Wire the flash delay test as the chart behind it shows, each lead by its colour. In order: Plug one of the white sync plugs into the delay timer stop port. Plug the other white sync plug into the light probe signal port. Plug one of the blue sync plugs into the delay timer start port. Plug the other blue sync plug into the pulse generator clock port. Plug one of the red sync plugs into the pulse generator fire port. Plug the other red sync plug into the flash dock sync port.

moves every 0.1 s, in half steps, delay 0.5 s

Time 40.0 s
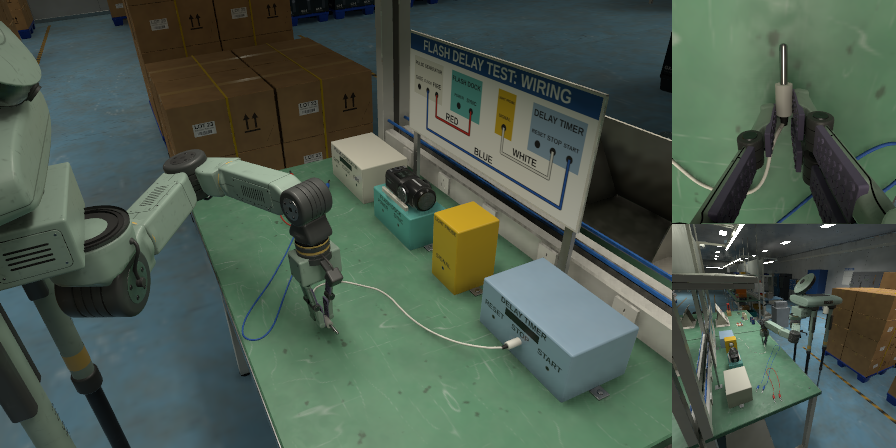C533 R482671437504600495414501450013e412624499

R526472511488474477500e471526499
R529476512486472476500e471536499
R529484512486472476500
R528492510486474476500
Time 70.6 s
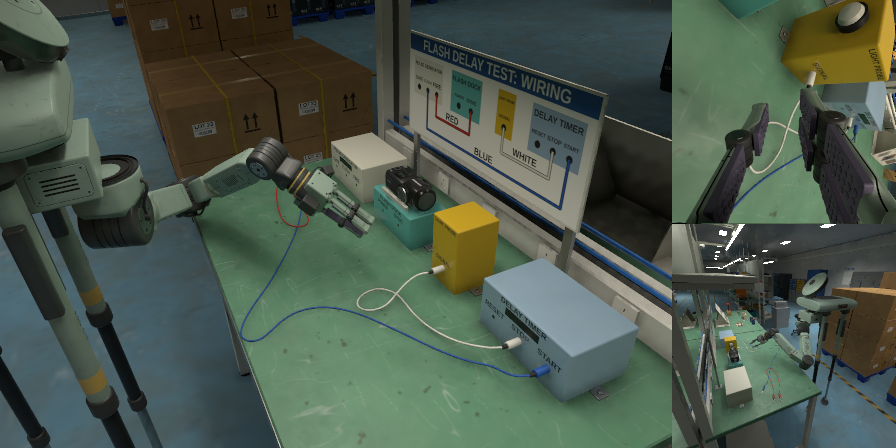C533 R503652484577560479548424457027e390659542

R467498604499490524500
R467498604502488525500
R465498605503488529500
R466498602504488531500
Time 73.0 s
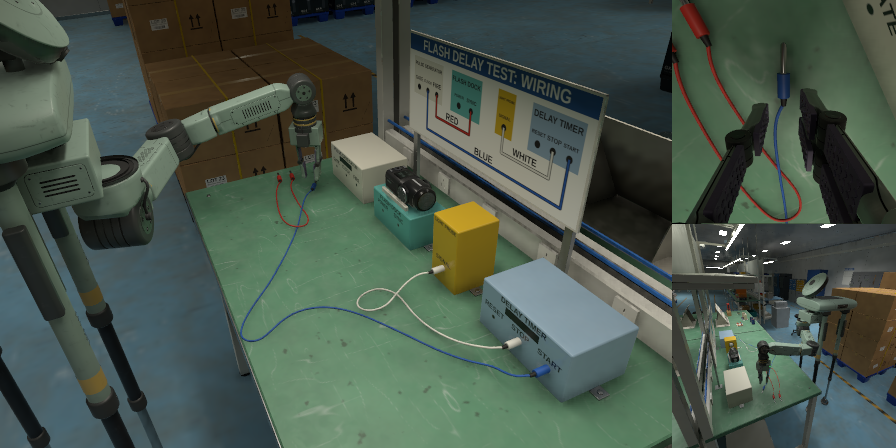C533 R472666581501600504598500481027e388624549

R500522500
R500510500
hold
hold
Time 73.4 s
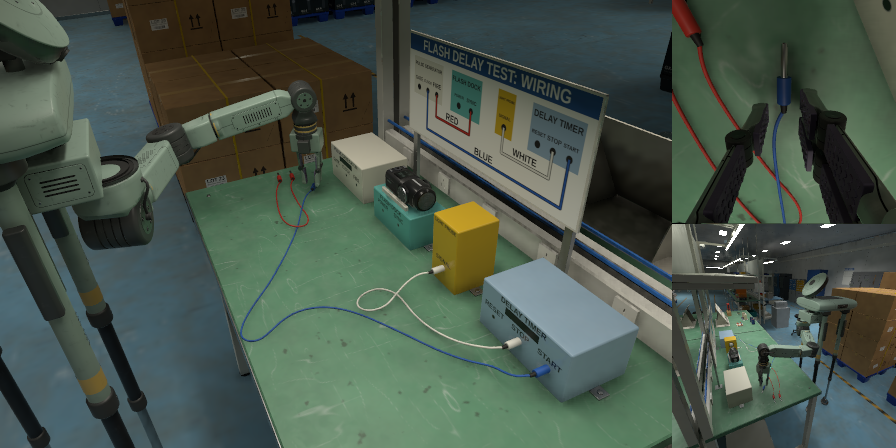C533 R472672581501600504598500482027e388627549

R500500500500500500473
hold
hold
hold
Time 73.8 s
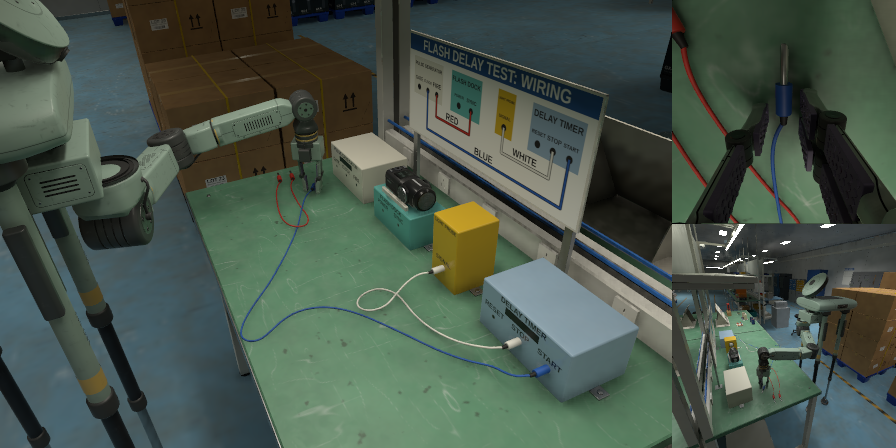C533 R472677581501600504598500482027e387629549

hold
hold
hold
hold
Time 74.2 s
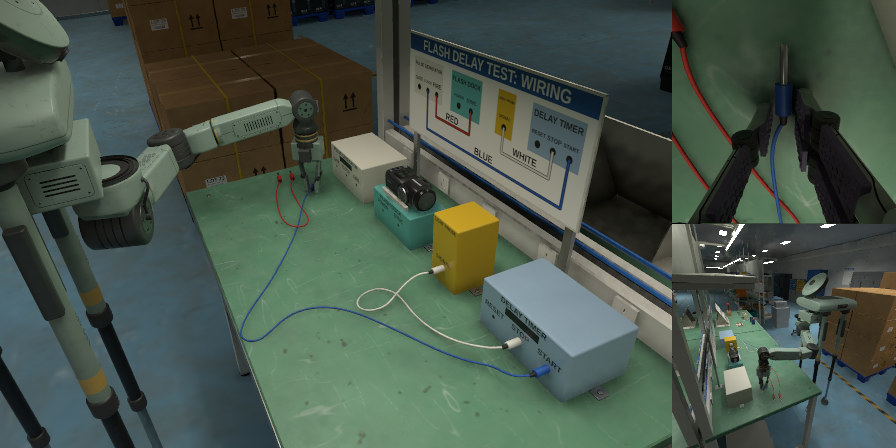C533 R472677581501600504598500481016e387629549

hold
hold
R500492500
R500484500
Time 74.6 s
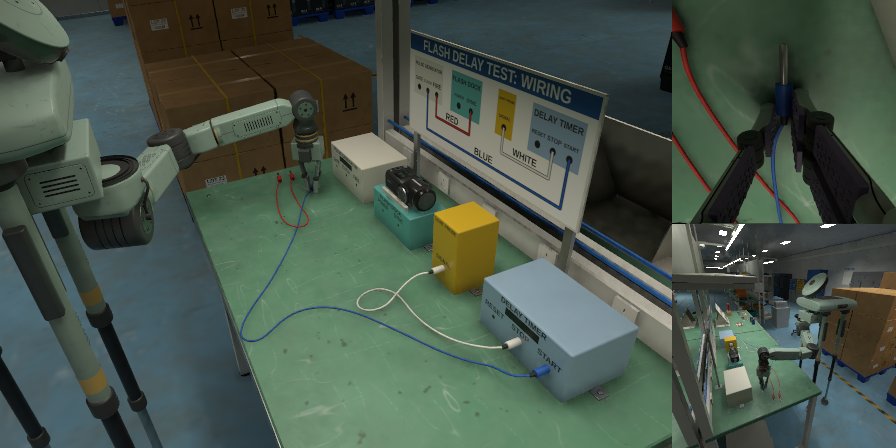C533 R472677581501600504598500482013e387629549

R499470498503504497500
R499460498508508493500
R499458496513514488500
R498464494517520482500
R498466494520524481500
R500466494521524483500
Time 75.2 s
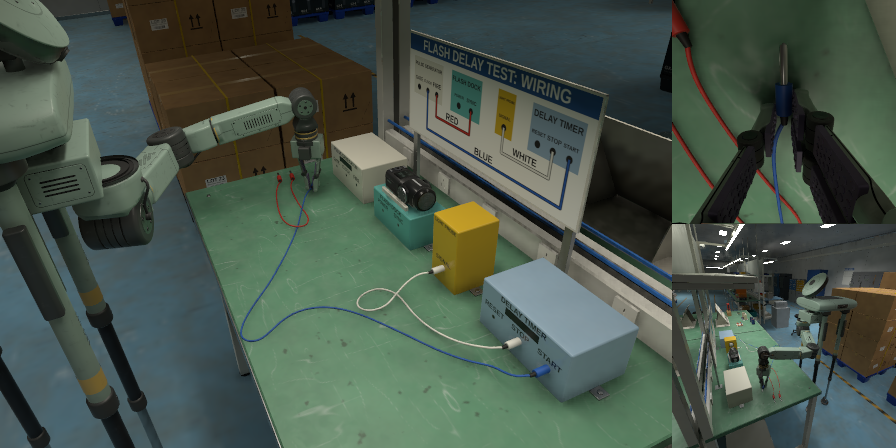C533 R472675581501600504598500481013e387628549

R500468494523524482500
R499470492523524482500e449518491
R499470492524524484500
R500474494526524485500
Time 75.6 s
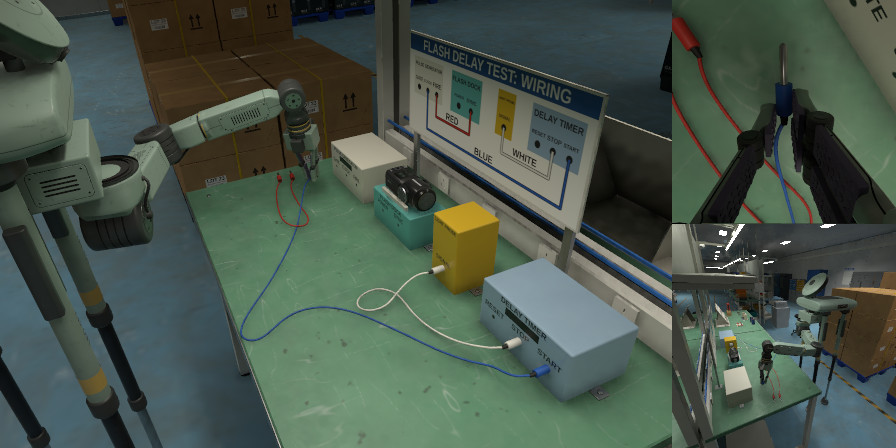C533 R472665580515597517594491466013e377626548

R500482494526522485500
R500488494527522487500
R500494494528520489500
R500500494530520488500
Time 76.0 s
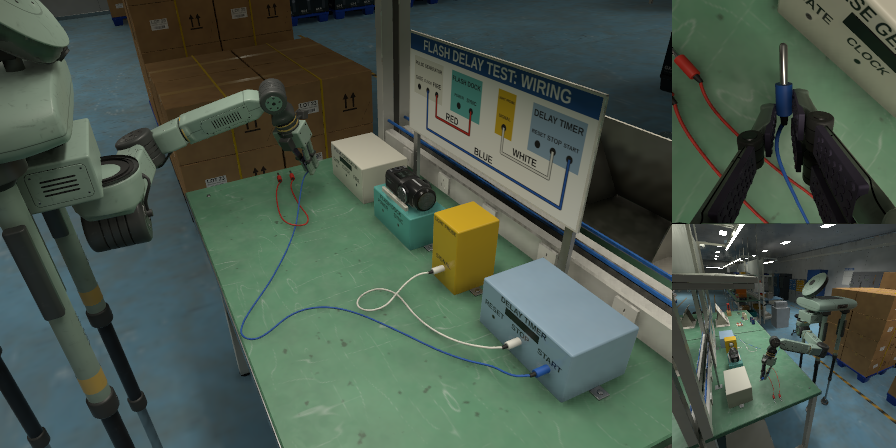C533 R471659578530591528586487450013e369628547

R500502494530520488500
R500504494530518488500
R500508494528520489500
R500512496522524489500
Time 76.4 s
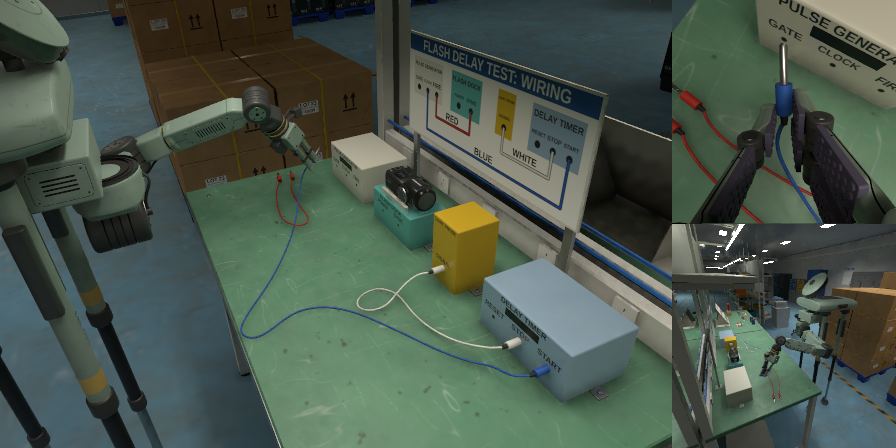C533 R471655577544580540574492434013e359631544

R499514498509530490500
R497516499499532492500
R498512501495528493500
R499508503494522496500
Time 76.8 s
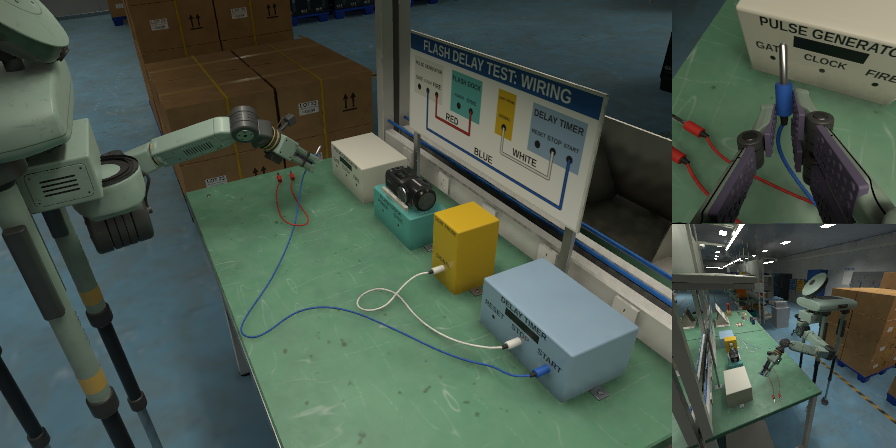C533 R471656575558565549564502423013e350638540

R499504503495512498500
hold
hold
R504502499498500505500
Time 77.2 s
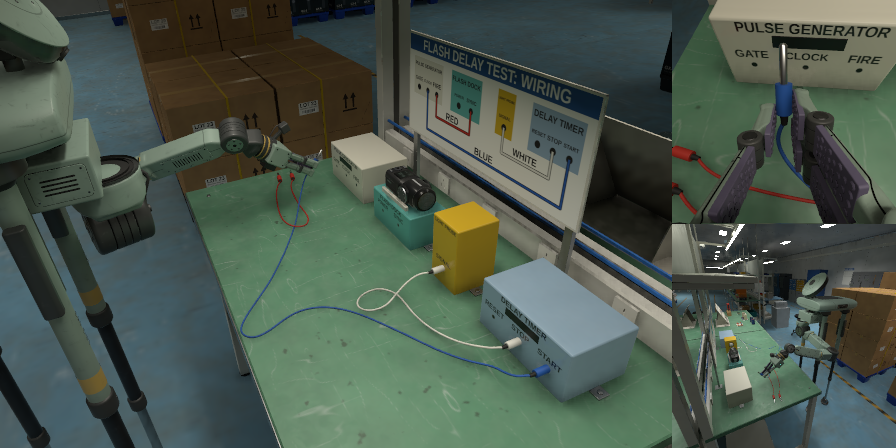C533 R471659575571559539546503411013e342645534

R506504500496500512500
R509506501492500523500
R510508498488502529500
R510510498487500531500
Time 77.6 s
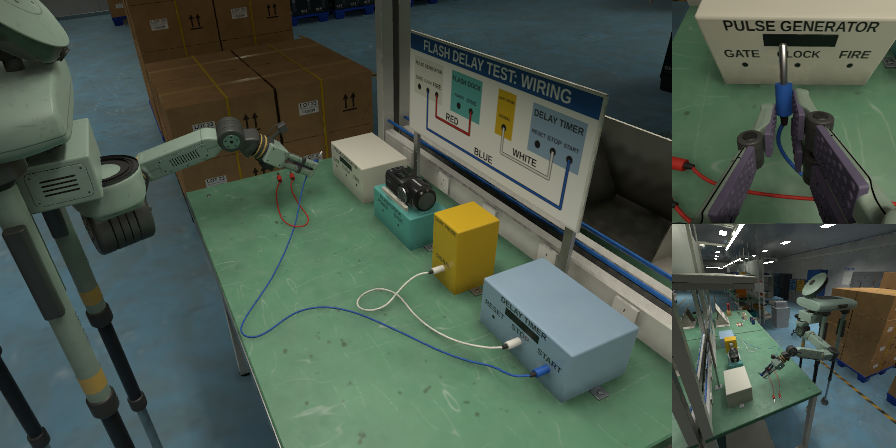C533 R471660575575558531539500408013e340645533

R513510499487500533500
R513510499487500533500
R512510497487500533500
R512510497487500533500
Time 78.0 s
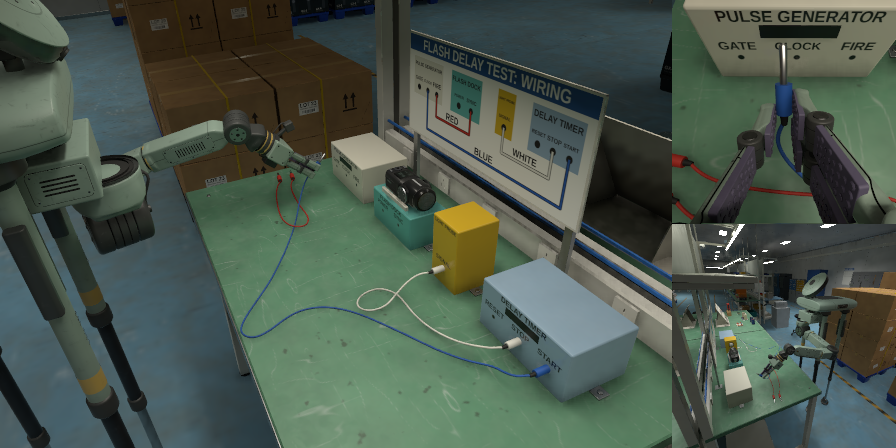C533 R472661575567568528538500408013e344640537

R511510500487500531500
R511510500487502531500
R512512497487502533500
R514512497487500533500
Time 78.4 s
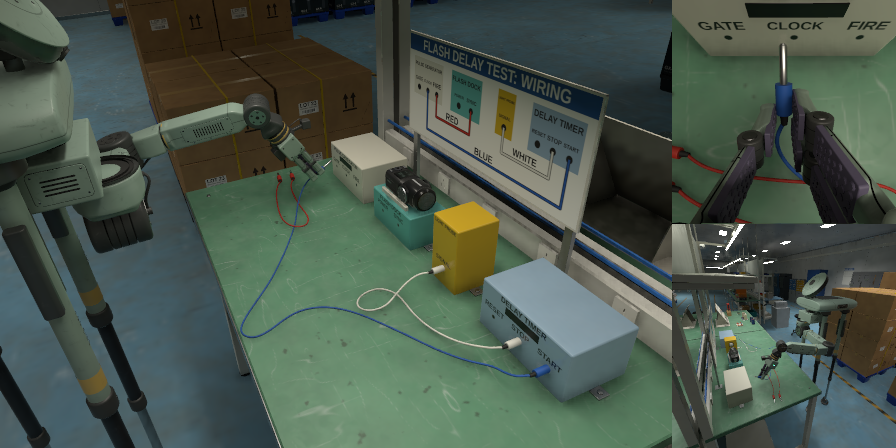C533 R475663575549585520538500407013e356628543

R513510499489500530500
R511508500492500523500
R509506501495500515500
R512502504497500508500
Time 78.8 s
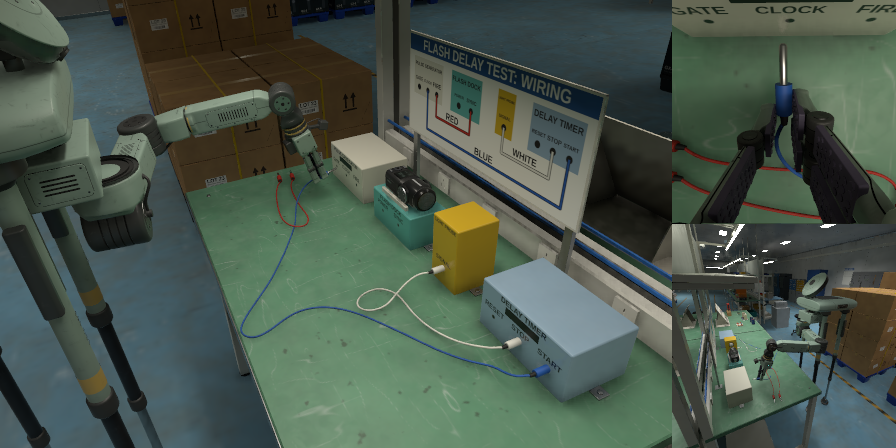C533 R478666575526596510537500407013e372619547

R517500506
R518500508
R518500508
R514500507
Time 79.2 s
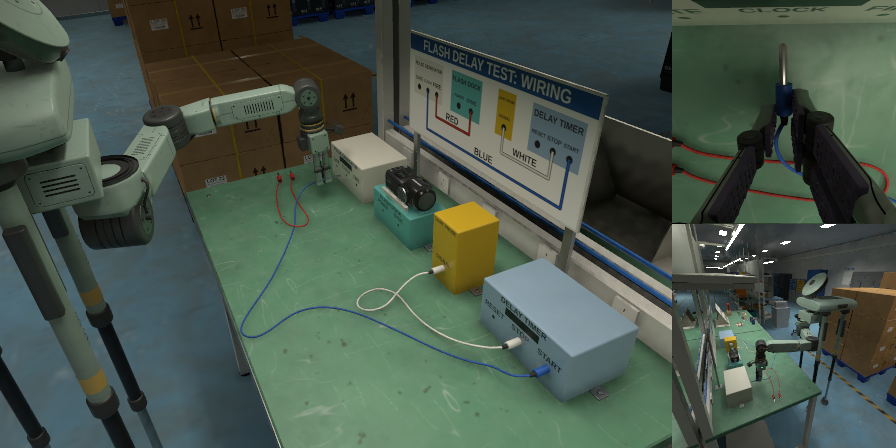C533 R480668574506600503537500407013e388614548

R512500504
R513500506
R516500507
R518500508
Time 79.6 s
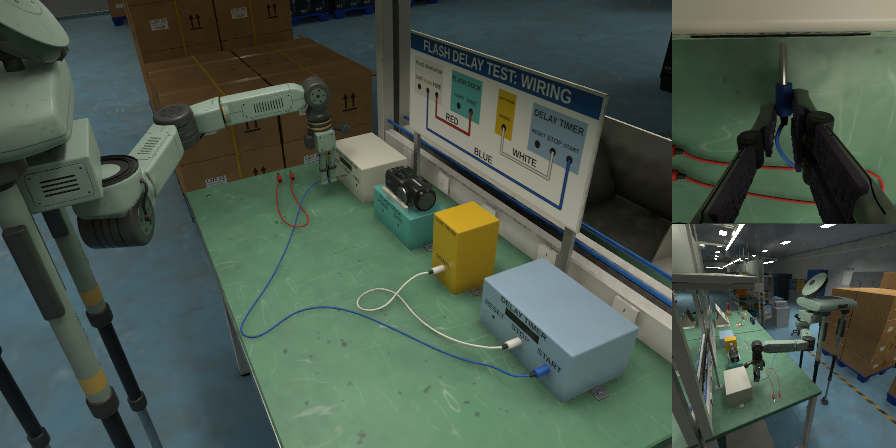C533 R484668576504600501537500407013e396614547

R521500509
R523500508
R523500508
R523500510
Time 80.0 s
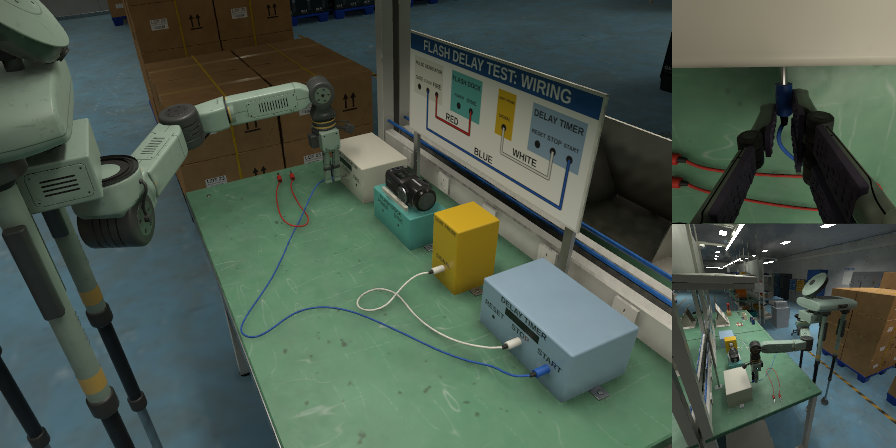C533 R487668577504600501537500407013e398614547

R518500508
R513500506
R510500503
R504500500
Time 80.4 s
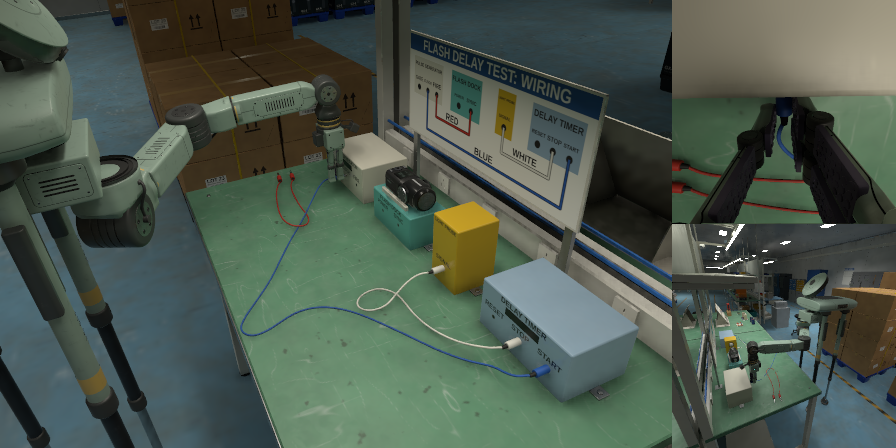C533 R489668578503600501537500407013e403614546

R499500498
R497500499
hold
hold
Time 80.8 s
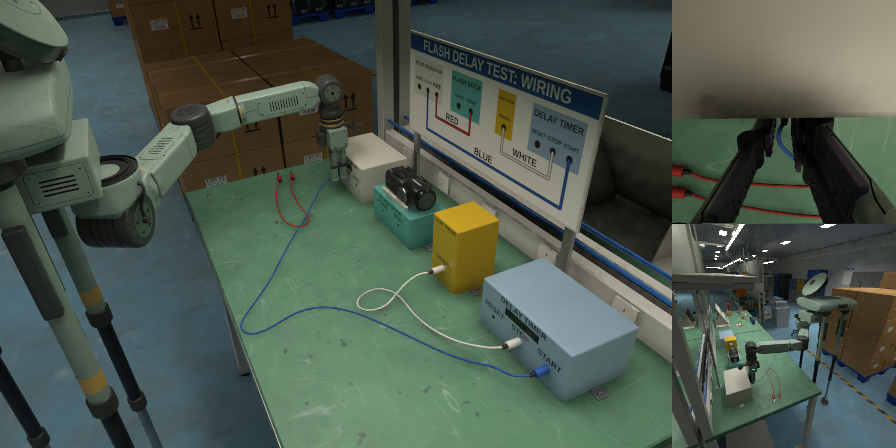C533 R491668579503600501537500407013e406614546

R499500498500500500514
hold
hold
hold
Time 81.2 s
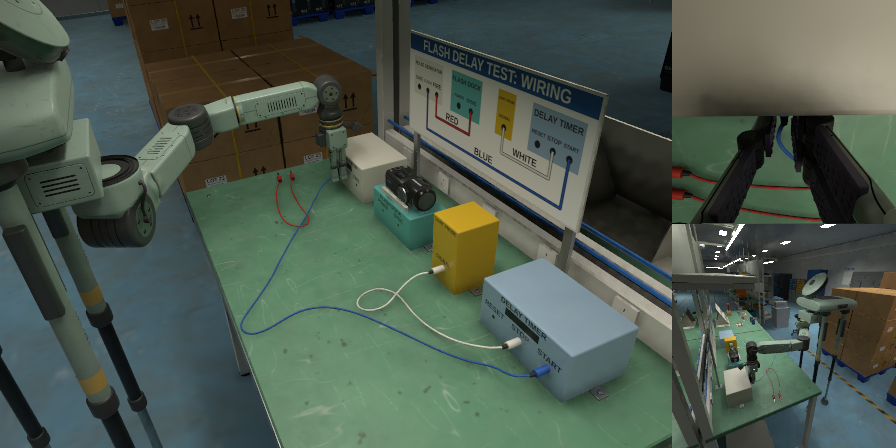C533 R491668579504600502537500407013e404614546

hold
hold
R497496499
R495490498
R488484498
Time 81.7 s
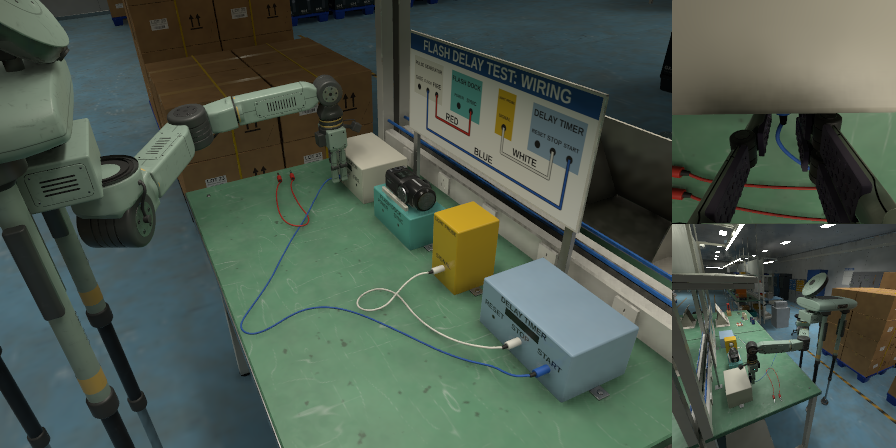C533 R491668579504600502537500407027e404614546

R480482497501500502500
R472486500504496500500
R472492505509490496500
R472496511512484493500
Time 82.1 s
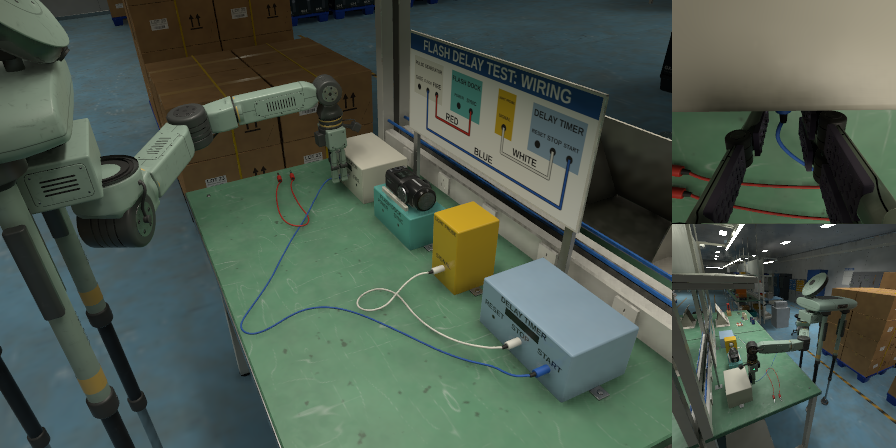C533 R491667578504600502537500407027e404614546

R474498510513480490500
R474500510514478488500
R475500512514476486500
R476500514512472487500
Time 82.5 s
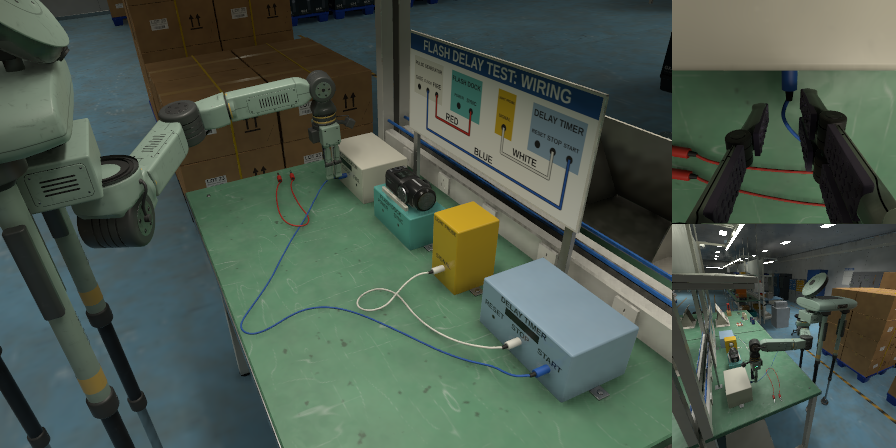C533 R486664578504600505539503408027e399612547

R476502514509470485500
R472502516508470484500
R471502518507468484500
R471500520502468484500
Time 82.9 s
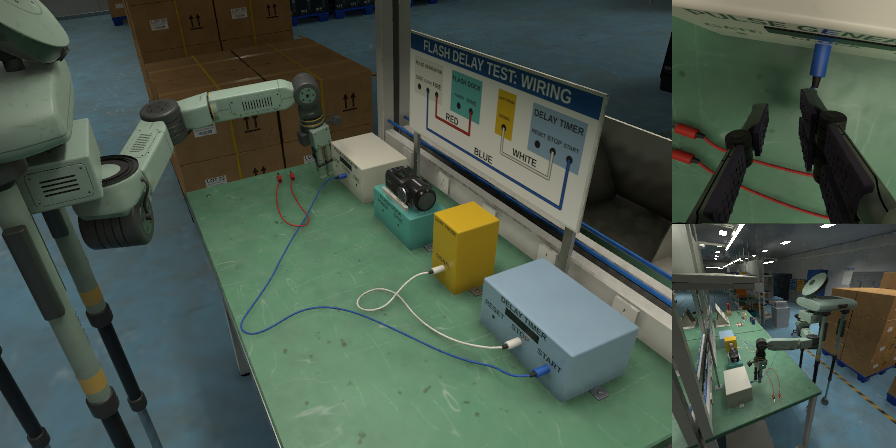C533 R480664581511598517553508416027e388611547

R470502521498468486500
R470502521497468486500
R472502522495468487500
R473504519490468491500
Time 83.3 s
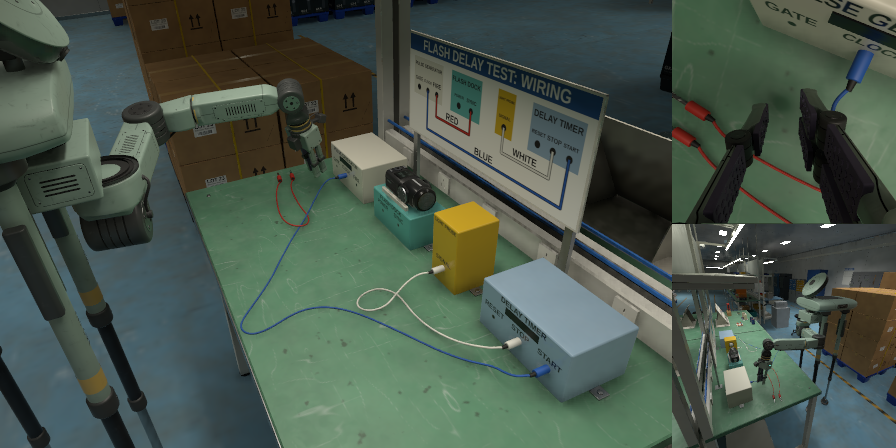C533 R473664585518594528574506433027e375611547

R473504519486468493500
R476502521487468494500
R478502520484466498500
R483502516483468500500
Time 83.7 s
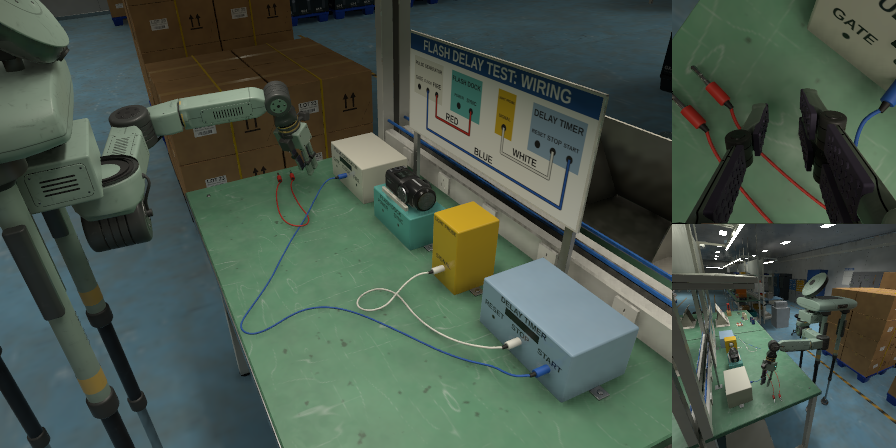C533 R468664589520593531587497451027e369612546

R484502515482468503500
R486502514483470505500
R486502514483472507500
R488502513484474509500
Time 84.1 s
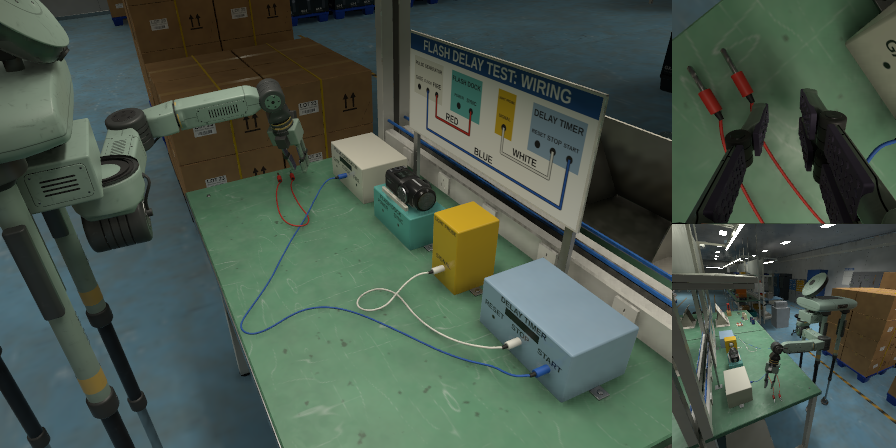C533 R462665593518595526596489475027e366614546

R490504513485476510500
R493504509485480510500
R495504509489486509500
R496502506494490507500
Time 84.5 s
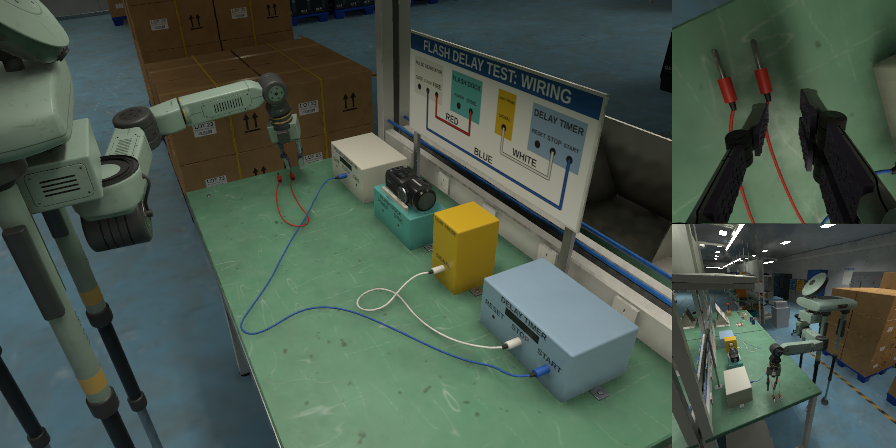C533 R458666597510598515599490503027e372613547

hold
hold
hold
R500506500
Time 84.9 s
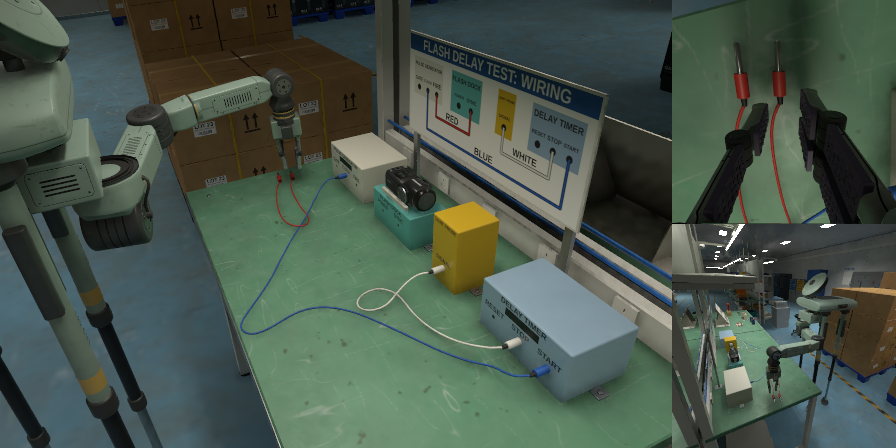C533 R457666599502600506598497517027e379613547

R500516500
R500530500
R500540500
R498540501500498500500
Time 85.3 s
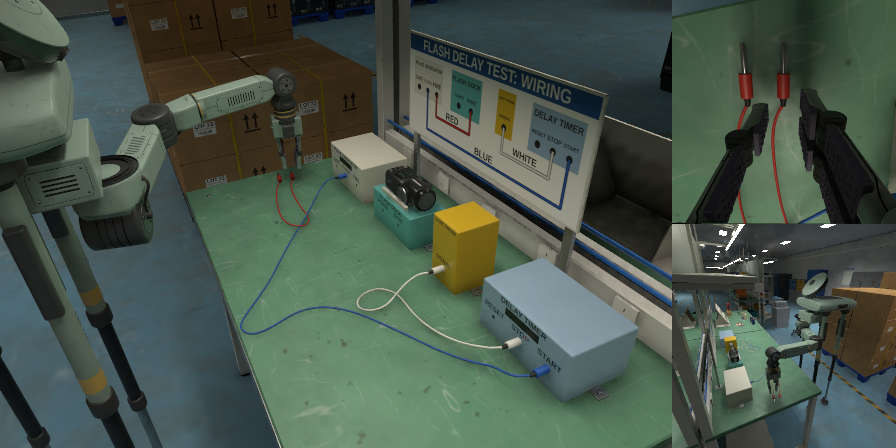C533 R456666600499600504598500521027e382613548

R498534501
R500522500
R500510500
R500504500
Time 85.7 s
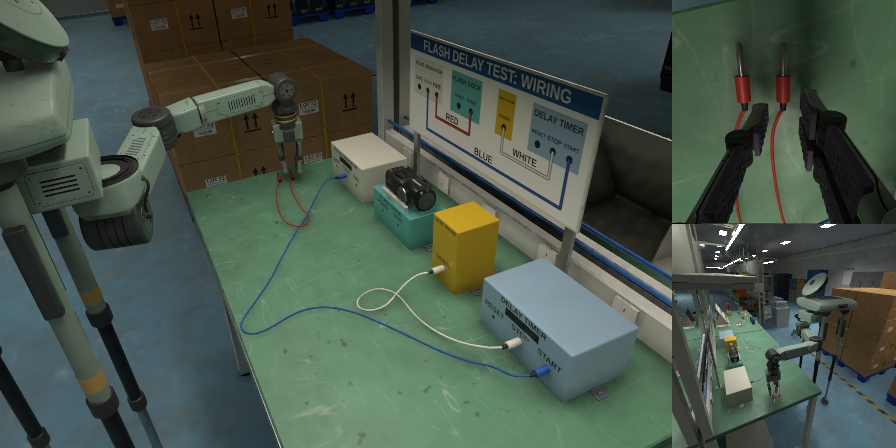C533 R456671600499600504598500521027e381614548

hold
hold
R500498500500500500473
hold
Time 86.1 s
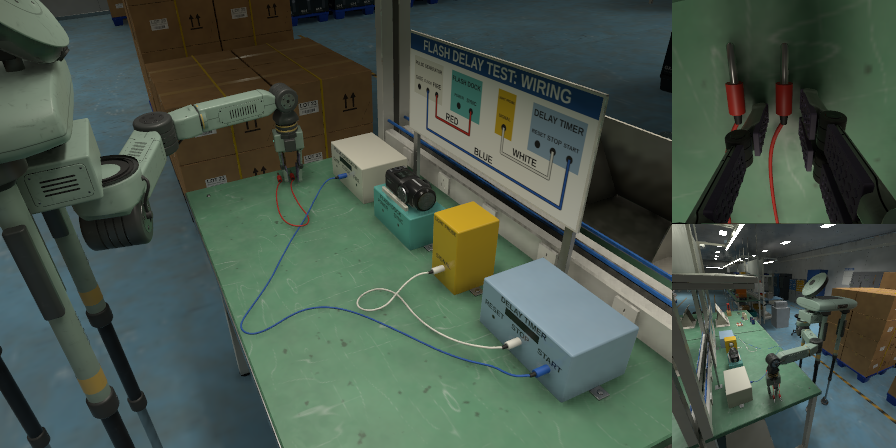C533 R456677600499600504598500521027e381618548

hold
hold
hold
hold
hold
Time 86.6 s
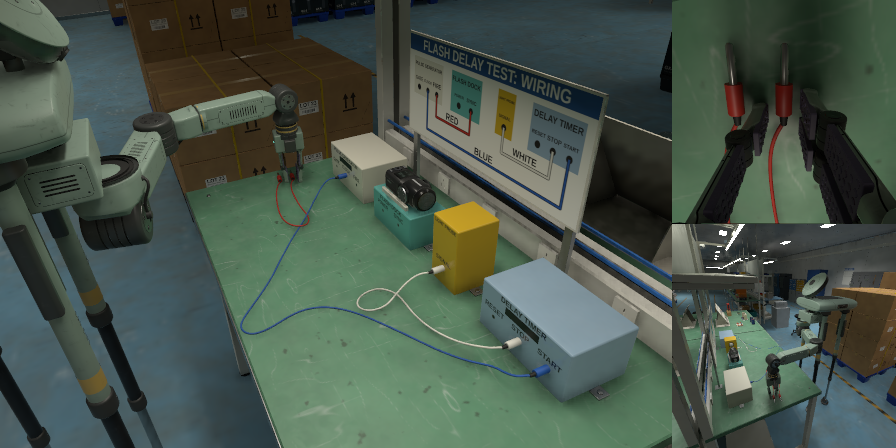C533 R456678600499600504598500521025e381618548

hold
R500494500
R502484499500502500500
R503468497503504497500
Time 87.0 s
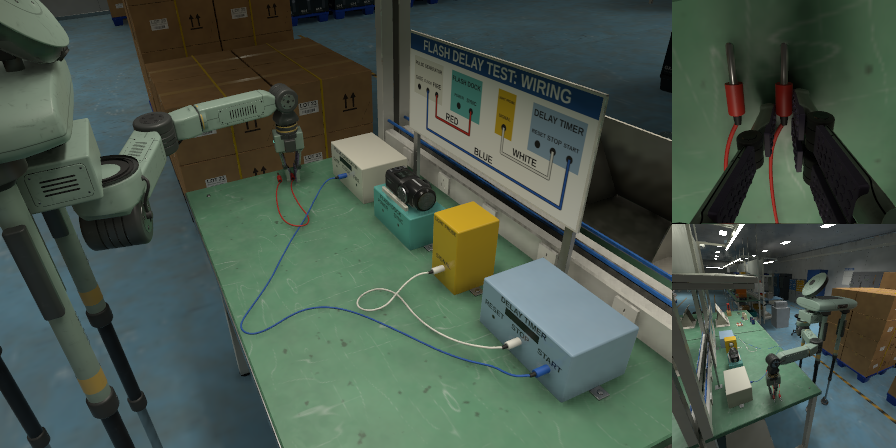C533 R456677600499600504598500521013e381618548

R504458490507510495500
R507456484511518491500
R511460478514524488500
R513460473517528484500
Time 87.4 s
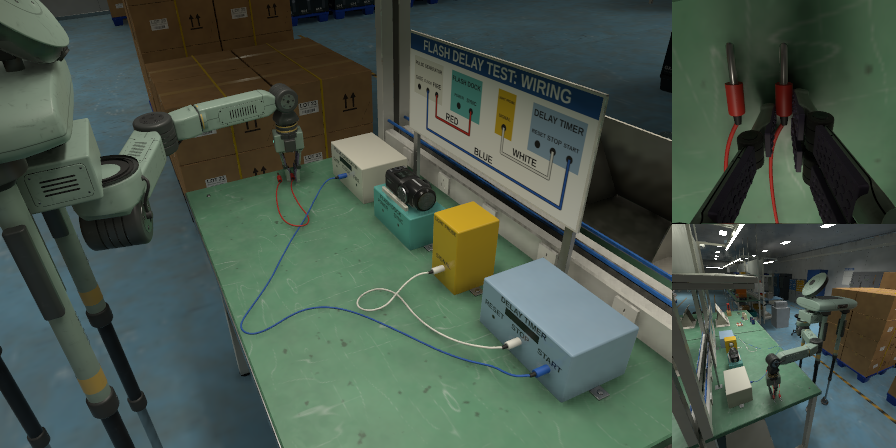C533 R456677600499600504598500521013e381617548

R513462469519528484500e449498491
R515462468520528485500e453504491
R517466467521528487500e457500489
R517470467521528487500
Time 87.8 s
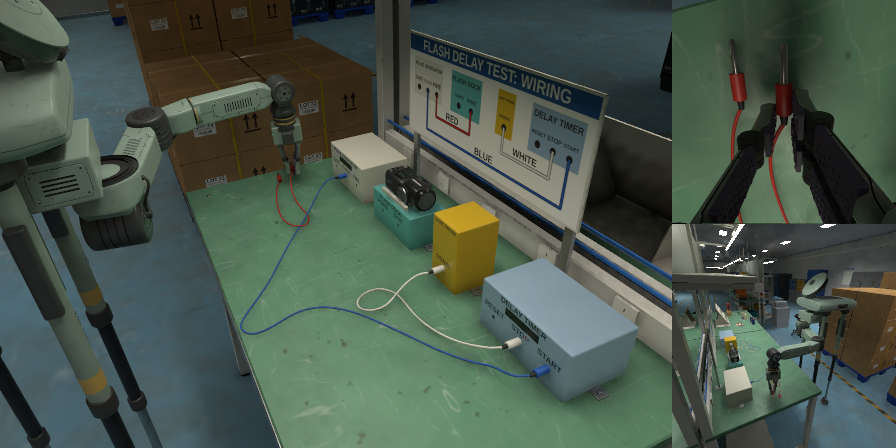C533 R458668597505599511599494511013e374613547

R517476467521528487500
R517486467523528488500
R519494467525528488500
R518498465524526490500
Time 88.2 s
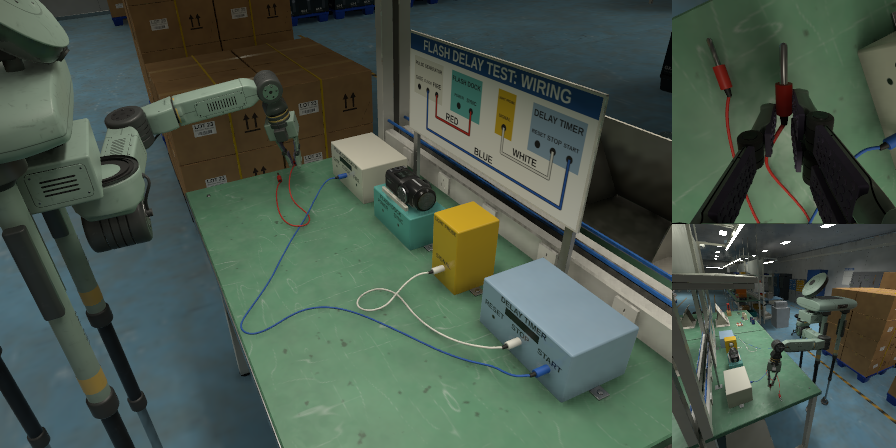C533 R461659590520595523598483488013e363613545

R516502465525526492500
R517504467527526491500
R517502467527524491500
R519502467527524493500
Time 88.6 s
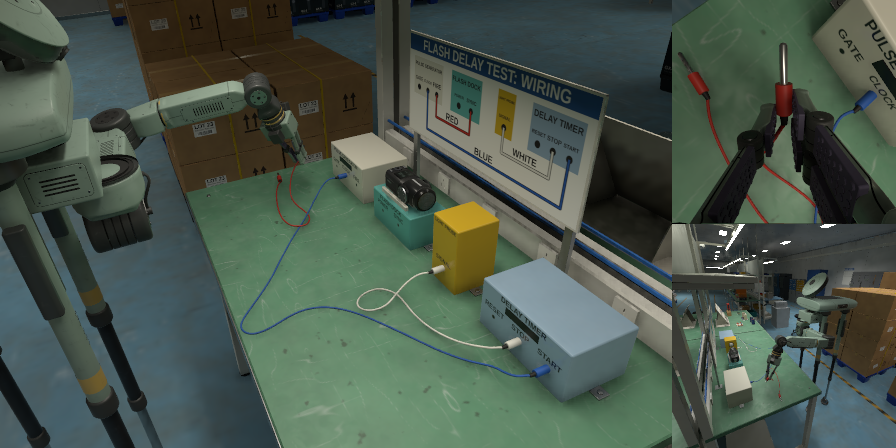C533 R464655584532589532592479467013e357613543

R520504464530524494500
R520504464531522496500
R519504467529522497500
R519504467524524497500
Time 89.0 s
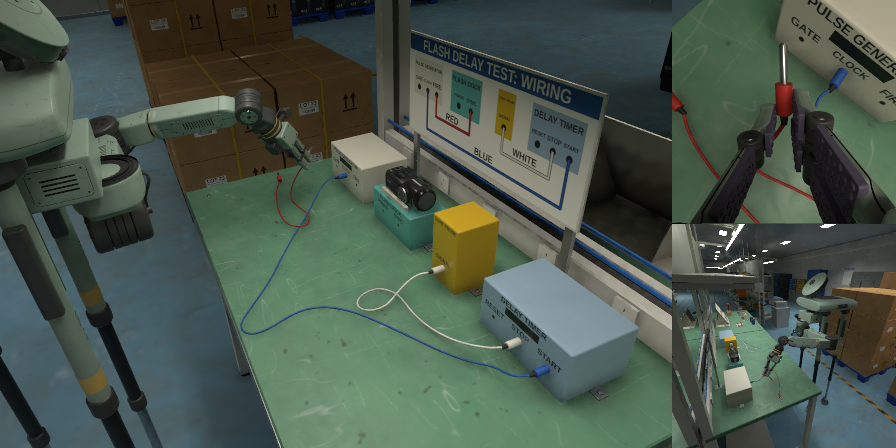C533 R468655575547577542580482443013e349618540

R519510467518526497500
R518514469510532498500
R514516477500534500500
R509512485495530498500e480484489
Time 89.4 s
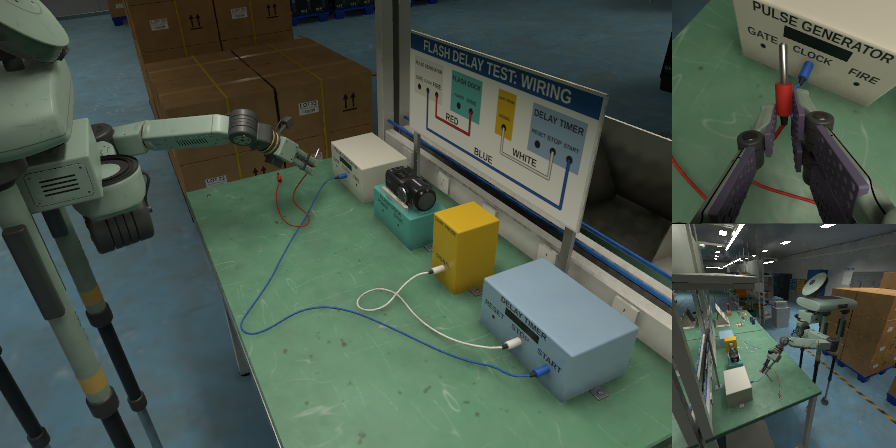C533 R473656568558565549568494427013e347621539

R507510491497524497500
hold
hold
hold
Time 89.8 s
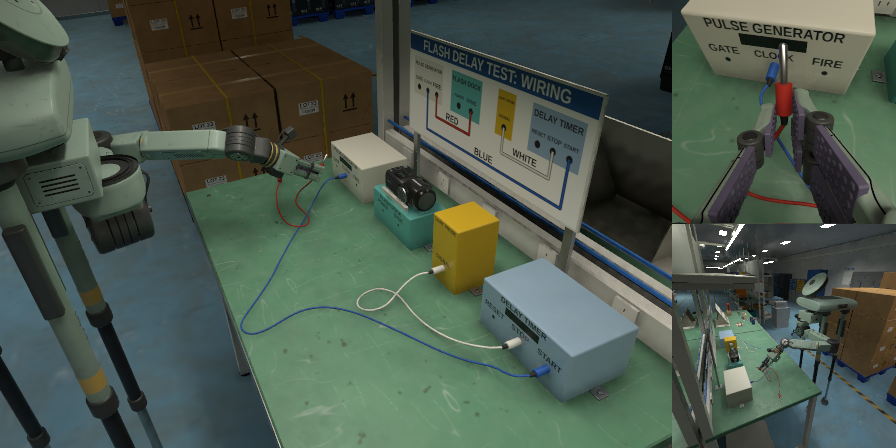C533 R477658561569558543551503414013e343624538

R503502501498500505500
R506504500494500513500
R508506499491500521500
R510508498488500529500
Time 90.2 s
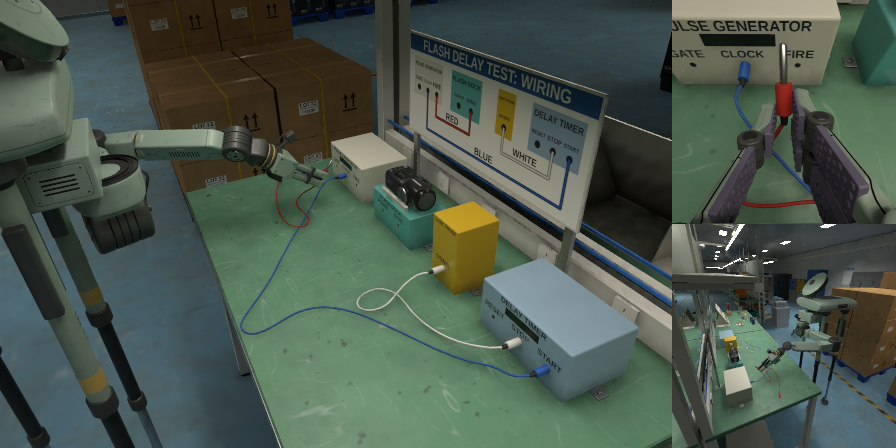C533 R478660559575558532539500408013e341622536

R511508500487500533500
R513508499487502533500
R513510499487502533500
R512510497487500531500
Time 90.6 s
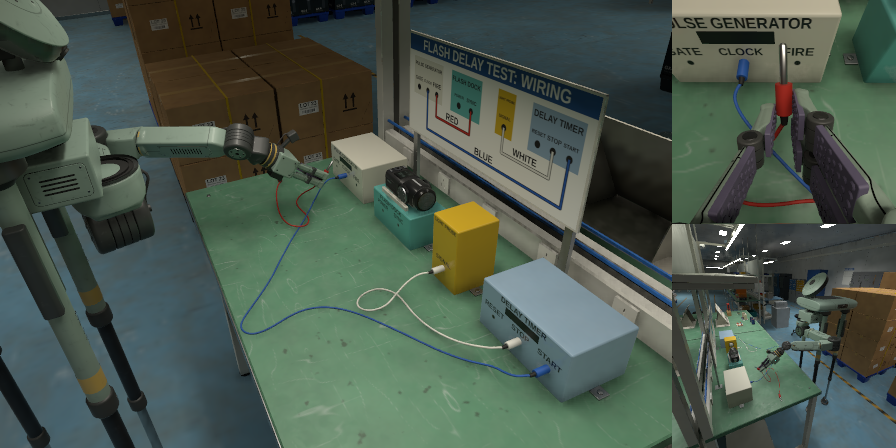C533 R478660559572562530539500408013e344619538

R510510498487500531500
R513510499487500533500
R513512499487500533500
R513512499487500533500
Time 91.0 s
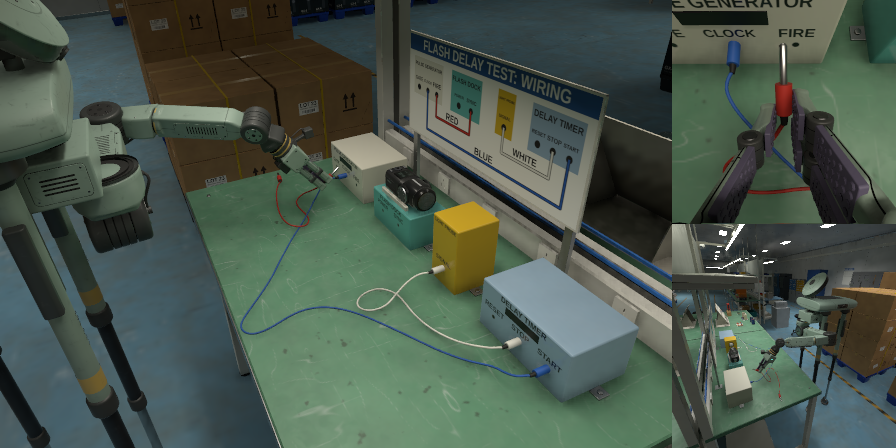C533 R481662559556579523538501407013e356606541

R512512497487500531500
R512510497488500529500
R511508500490500523500
R509506501493500516500
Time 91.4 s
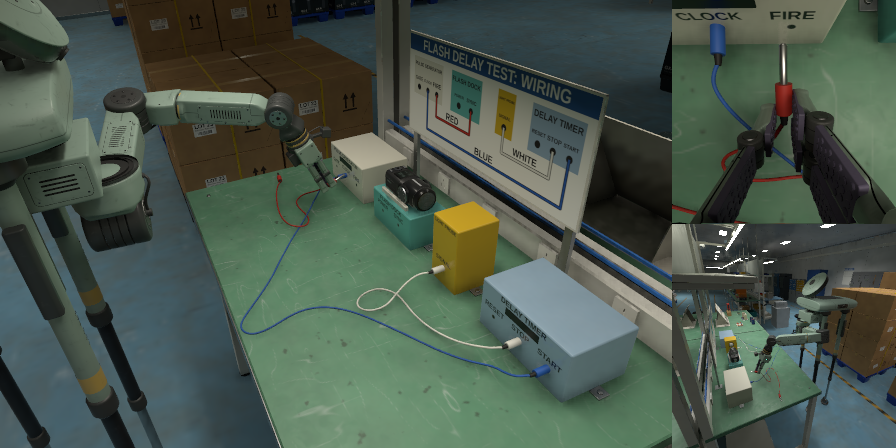C533 R483665559535592515537500407013e372601544

R512504504
R516502507501500502500
R519500510
R518500508
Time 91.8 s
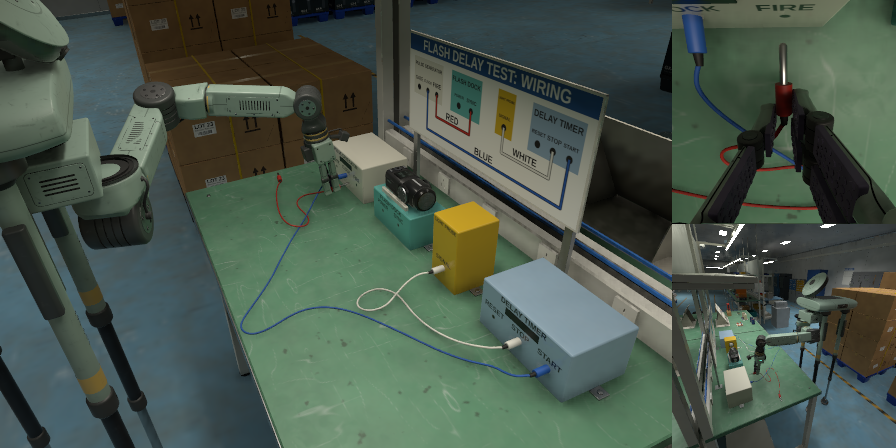C533 R486667558510599504537500407013e392600545

R515500505
R510500504
R513498506
R516500507
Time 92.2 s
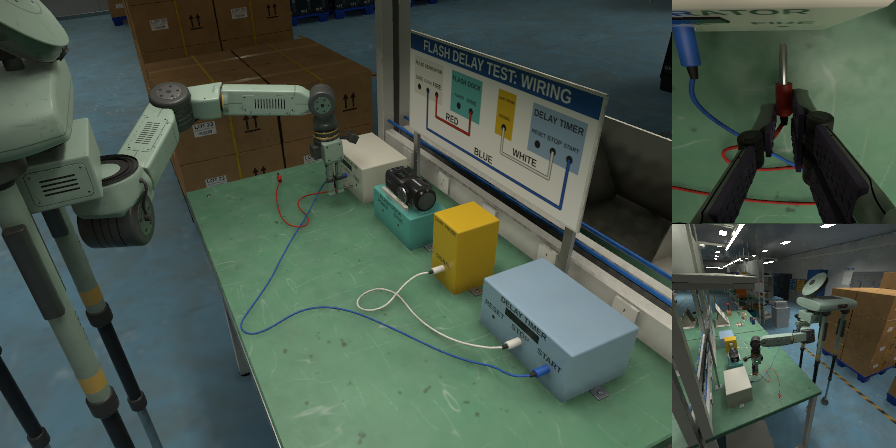C533 R489668559505600502537500407013e397600545

R518500508
R523500508
R521500509
R523500510
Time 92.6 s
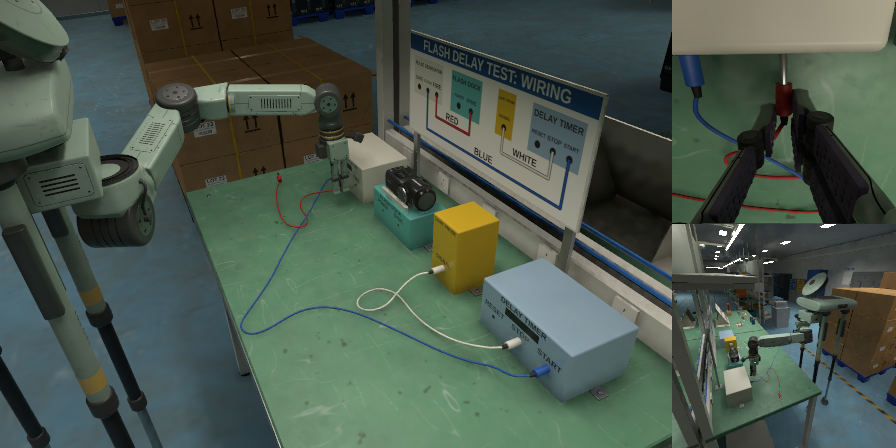C533 R492668560505600502537500407013e400601544

R523500510
R518500508
hold
hold
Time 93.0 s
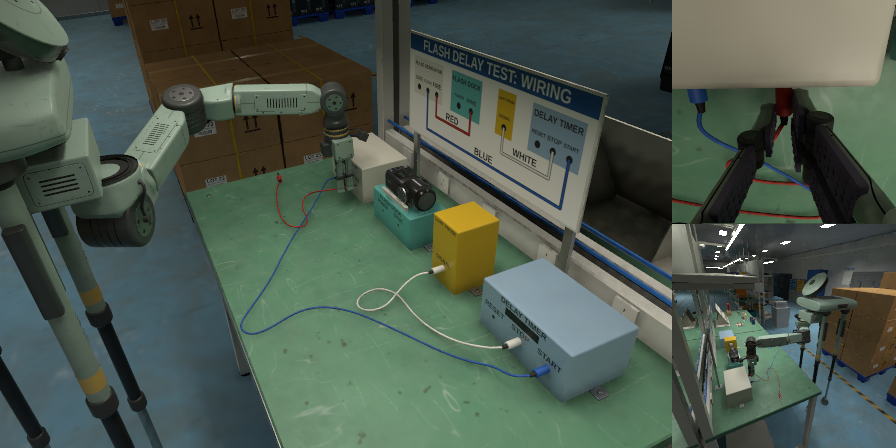C533 R495668562504600501537500407013e404602544

R505500502
R500500500
R497500499
hold
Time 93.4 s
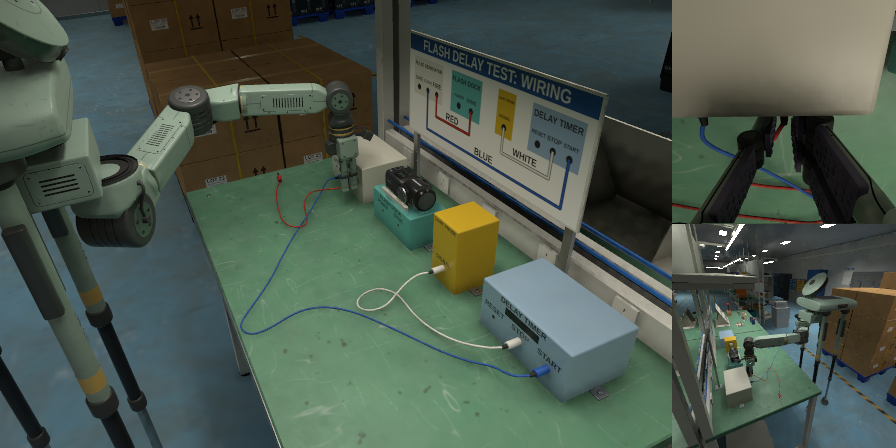C533 R498668563503600501537500407013e408603543

hold
R499498498500500500514
hold
hold
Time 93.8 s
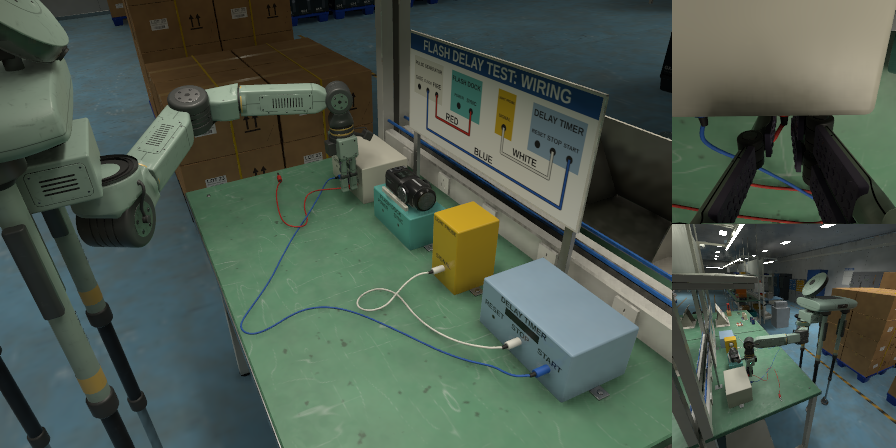C533 R498668563504600502537500407013e407603544

hold
hold
R496494500
R490488497
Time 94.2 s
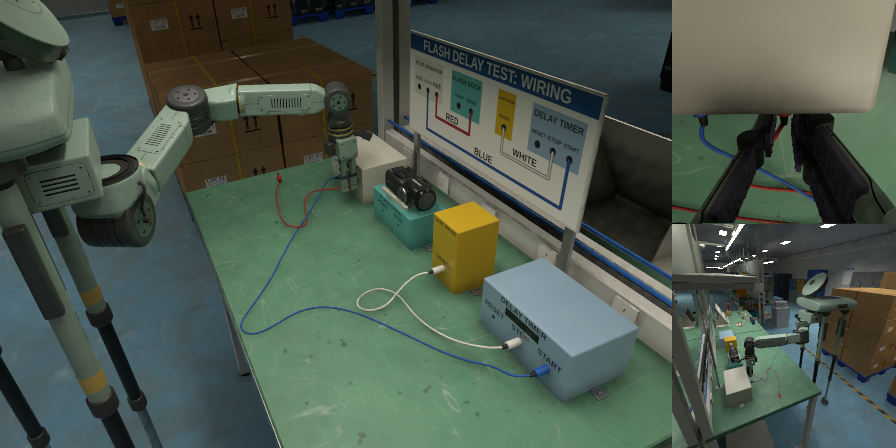C533 R498668563505600502537500407015e406602544

R480484499501500502500
R473484502503500503500
R467488509506494500500
R463494515511486496500
